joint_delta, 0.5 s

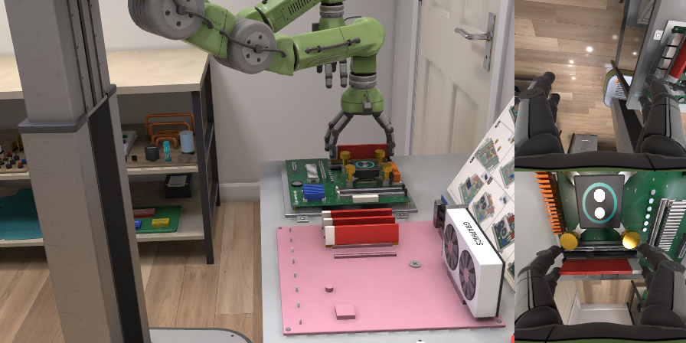R joints -38 25 22 43 145 110 -2, 492 126 57, -1 1 -100, -100 -8 1, 114, tips 18 -65 147, 18 65 147, -18 71 145, -18 -71 145. L joints 24 -11 49 80 74 -164 148, 434 356 169, 0 0 -100, 13 -99 0, 126, tips 18 74 147, 18 -74 147, -18 -74 147, -18 74 147. Torso joints 785. Base. Camera 368 -1186 588, -8 91 -41, 100 7 -4

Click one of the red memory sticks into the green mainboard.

R499497496500499492506501t500501500i500500500m500451503r500549503 L500501501497501499501500 B500500500
